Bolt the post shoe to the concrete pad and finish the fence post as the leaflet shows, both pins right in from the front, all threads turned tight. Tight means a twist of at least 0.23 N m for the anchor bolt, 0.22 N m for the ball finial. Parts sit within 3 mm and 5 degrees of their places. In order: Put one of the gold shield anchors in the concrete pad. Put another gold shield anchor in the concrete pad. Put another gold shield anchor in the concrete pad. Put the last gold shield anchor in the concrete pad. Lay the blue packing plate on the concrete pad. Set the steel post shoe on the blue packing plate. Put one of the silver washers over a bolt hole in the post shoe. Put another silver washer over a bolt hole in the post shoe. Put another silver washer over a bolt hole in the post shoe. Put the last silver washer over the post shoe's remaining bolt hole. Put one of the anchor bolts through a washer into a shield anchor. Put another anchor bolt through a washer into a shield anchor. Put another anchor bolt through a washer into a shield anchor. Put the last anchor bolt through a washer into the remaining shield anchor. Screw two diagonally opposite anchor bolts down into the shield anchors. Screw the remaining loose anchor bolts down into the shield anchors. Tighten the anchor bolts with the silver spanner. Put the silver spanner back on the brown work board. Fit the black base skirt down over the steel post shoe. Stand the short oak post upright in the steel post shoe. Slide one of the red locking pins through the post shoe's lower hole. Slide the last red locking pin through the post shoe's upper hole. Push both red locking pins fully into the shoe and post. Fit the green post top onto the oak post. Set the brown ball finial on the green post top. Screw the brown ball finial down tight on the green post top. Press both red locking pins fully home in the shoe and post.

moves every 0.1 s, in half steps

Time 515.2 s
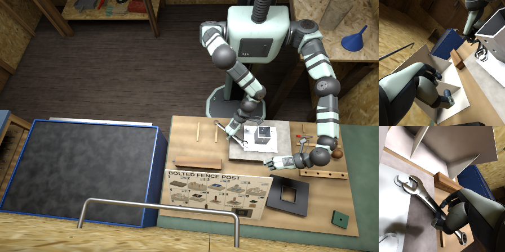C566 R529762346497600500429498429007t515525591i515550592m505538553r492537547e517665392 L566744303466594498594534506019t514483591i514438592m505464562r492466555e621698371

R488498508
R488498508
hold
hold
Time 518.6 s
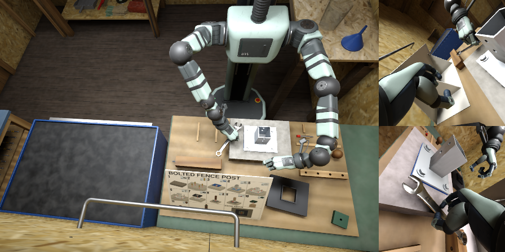C566 R528761342498600495580498440007t515525591i515550592m505538553r492537547e477664399 L566744303466594498594534506019t514483591i514438592m505464562r492466555e621698371

R524498518499464507500
R524498518499466507500
R521502515499472507500
R515508510499480504500
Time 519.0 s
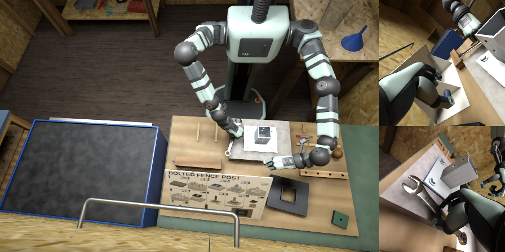C566 R533762345494600493593503462007t515525591i515550592m505538553r492537547e482663397 L566744303466594498594534506019t514483591i514438592m505464562r492466555e621698371

R508512507500488500500
R502508504
hold
hold
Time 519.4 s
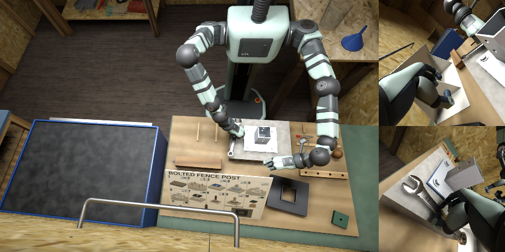C566 R534764346494600493594503467007t515525591i515550592m505538553r492537547e483665396 L566744303466594498594534506019t514483591i514438592m505464562r492466555e621698371

R500498503
hold
Rt501510495i502491496
hold
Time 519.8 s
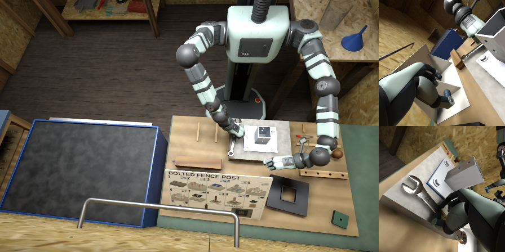C566 R535764346494600493594503467007t515525591i516550592m505538553r492537547e483665396 L566744303466594498594534506019t514483591i514438592m505464562r492466555e621698371

hold
R500502503
R500506503
R500506503
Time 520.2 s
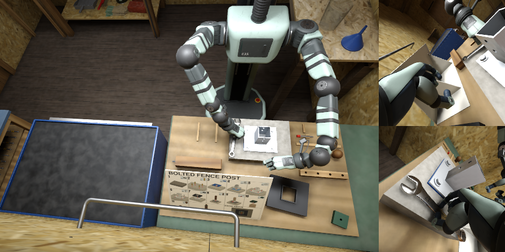C566 R535765346494600493594503467007t515525591i516550593m505538553r492537547e483665395 L566744303466594498594534506019t514483591i514438592m505464562r492466555e621698371

R500506503t500507496i500493496
Rt500502499i500498499
Rt501500500i500501500
R499500502t500499500
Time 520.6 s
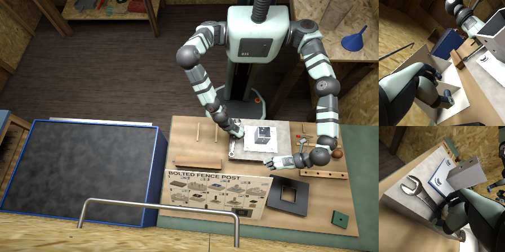C566 R535765346494600493594503467007t515525591i516551592m505538553r492537547e483666395 L566744303466594498594534506019t514483591i514438592m505464562r492466555e621698371

Ri500502500
Rt500498500
Rt500496500i500504500
Rt499494501i499507500m500499504r500499504
Rt499492501i498509499m500498506
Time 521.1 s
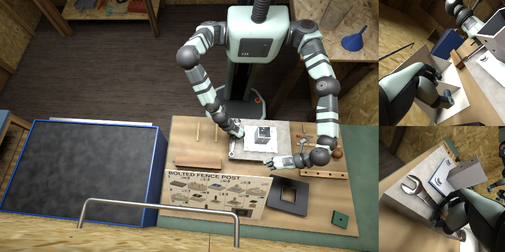C566 R534766346494600493594503467014t514520591i516555593m505538553r492536547e483666395 L566744303466594498594534506019t514483591i514438592m505464562r492466555e621698371

Rt499496499m500498506r500499504
Rt500499499m500500505r500499504
Rt500501499m500500504r500499504
Rr500499504
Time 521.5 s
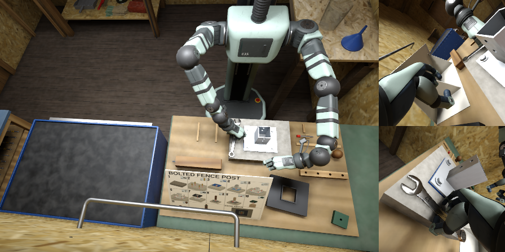C566 R534766346494600493594503467020t514516591i514562592m505536561r492535553e483666395 L566744303466594498594534506019t514483591i514438592m505464562r492466555e621698371

hold
hold
R500480503 L514484517
R499460502498500499500 L529470530
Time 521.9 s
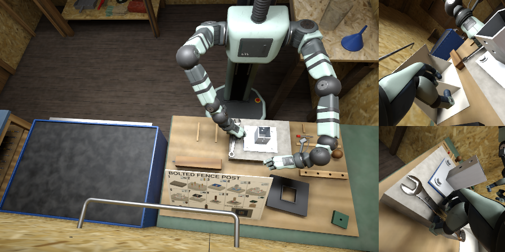C566 R534764346494600493594503467020t514517590i514562592m505536562r492534556e483665396 L567743304466594498594534506019t514483591i514438592m505464562r492466555e623696372

R494448498497504495500 L542454549500502497500
R487444491496510486500 L542448568500504494500
R479438487496516480500 L512456581499508492500
R473430482494518476500 L480468591500514487500
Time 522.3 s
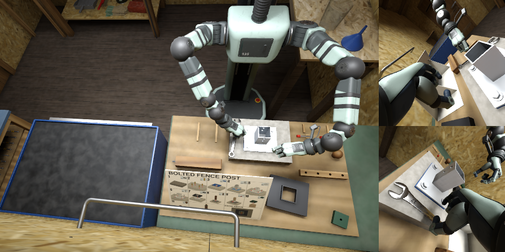C566 R532752344502599490592494461020t514517590i514562592m505536562r492534556e476660402 L575733317469595498595531503019t514483591i514438592m505464562r492466555e631673378

R470428479494518474500 L456484591500516484500
R469428478492520472500e442506537 L441494587500516482500
R473432479493518475500e447508534 L437498585499518480500
R479440485494516479500 L438500584500518482500
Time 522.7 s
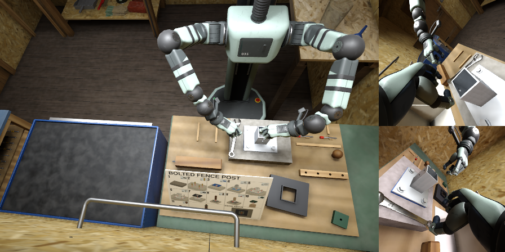C566 R527738339518597484583476450020t514517590i514562592m505536562r492534556e464660411 L565731334480598500598520492019t514483591i514438592m505464562r492466555e620655386

R485454490496512483500 L438502581500518482500
R491468492496508489500 L435508578499516483500
R495482496498504493500 L432526560499514486500
L429548536500512487500
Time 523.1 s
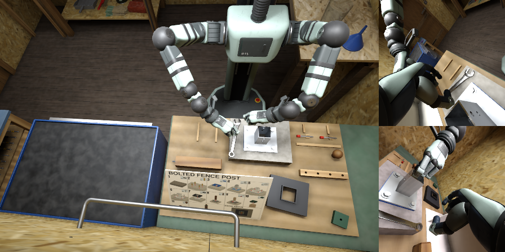C566 R523728337528594479576465445020t514517590i514562592m505536562r492534556e460660414 L549734352495600500597505478019t514483591i514438592m505464562r492466555e605648392

L435568505
L448578481500504497500
L457574473
L466564476499500502500
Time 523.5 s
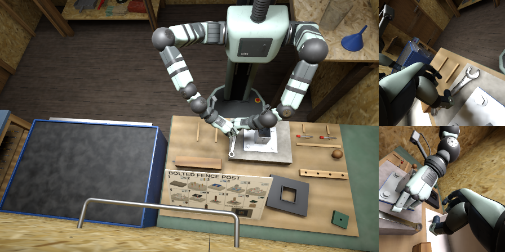C566 R523729336528594479575465445020t514517590i514562592m505536562r492534556e460661414 L537750350499600501597501474019t514483591i514438592m505464562r492466555e594661384

L481550486
L493534496
L500518500
L502506501
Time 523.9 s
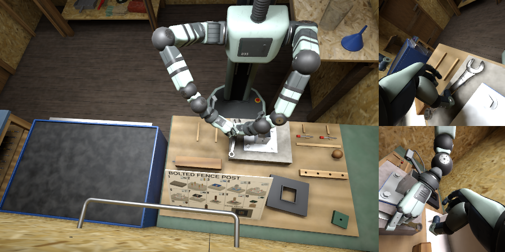C566 R523729336528594479576465445020t514517590i514562592m505536562r492534556e460660414 L533758348499600501597501475019t514483591i514438592m505464562r492466555e591668381

hold
hold
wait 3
R504498501 L504498498
R506498502
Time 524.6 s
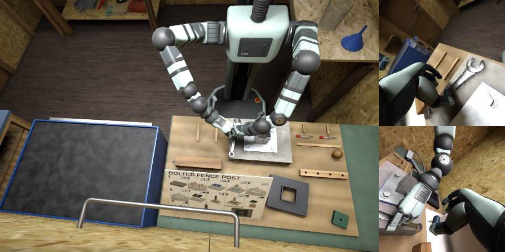C566 R524729336528594479576465445020t514517590i514562592m505536562r492534556e460660414 L534758347499600500597501475019t514483591i514438592m505464562r492466555e591669381

hold
hold
hold
L503512503
L503526500500502500500
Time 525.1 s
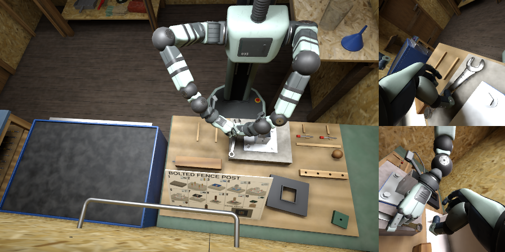C566 R524729336528594479576465445020t514517590i514562592m505536562r492534556e460660414 L534759347498600500597502475019t514483591i514438592m505464562r492466555e591669381

L503530500
L502524501
L502518504
L503514503
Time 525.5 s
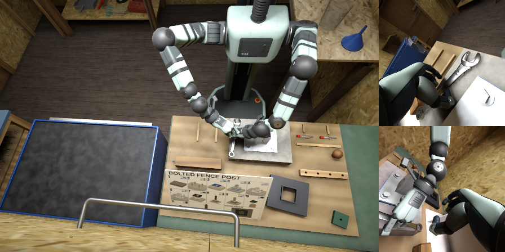C566 R524729336528594479576465445020t514517590i514562592m505536562r492534556e460660414 L534765347499600501597502474019t514483591i514438592m505464562r492466555e591674379

L503512503
L503512503
Lt500501500
Lt500501500
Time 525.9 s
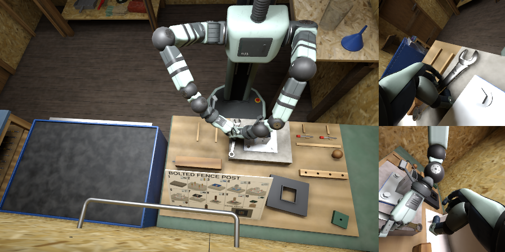C566 R524729336528594479576465445020t514517590i514562592m505536562r492534556e460660414 L534767347499600500597501474019t514482590i514438591m505464562r492466555e590675379

Li499500500
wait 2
L503496500
L503492500t500499500i500501500
L503492503t501496500i501505500
hold
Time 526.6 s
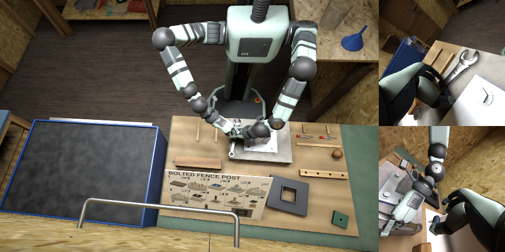C566 R524729336528594479576465445020t514517590i514562592m505536562r492534556e460660414 L534767347499600500597501474017t514481590i514440591m505464562r492466555e590675379

Lt500496500i500505500
L502498501t500498500i500505500
Lt500498500i500504500
Lt500498500i500505500
